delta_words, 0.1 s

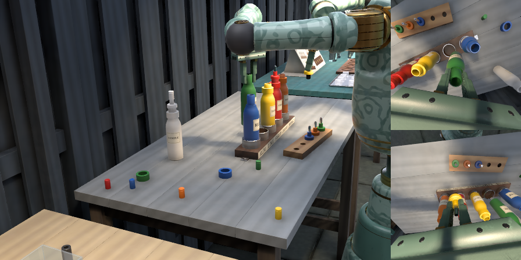R 403 334 1641, -18 98 6, -35 -1 -94, 13. L 167 343 1524, 0 100 2, -90 0 -44, 26. Base. Camera 593, -2 32 95, 100 5 0

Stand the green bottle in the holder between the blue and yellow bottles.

R right 5 up 13 away 19 tipaway 1 cw 1 close 13 L right 32 down 4 away 1 ccw 8 tipright 1 close 26 B500500500
